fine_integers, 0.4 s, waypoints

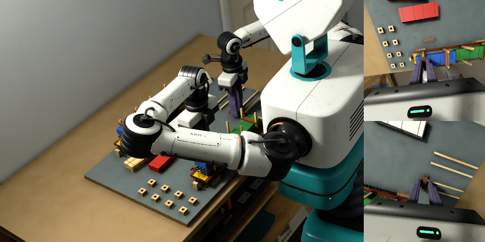R 434 -192 37, 0 0 -100, 11 -99 0, 25. L 356 112 113, 0 0 -100, -6 -100 0, 12. Base. Camera -486 1152 1203, 53 -61 -58, -81 -56 -15
43436,-19239,3666,-31350,-1694,-43,2491,35625,11181,11303,31370,-977,30,1191,0,0,0

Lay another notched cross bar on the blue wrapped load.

43438,-19234,3676,-31348,-1694,-53,0,35633,11188,11308,31364,-1115,33,2691,-1,5,0
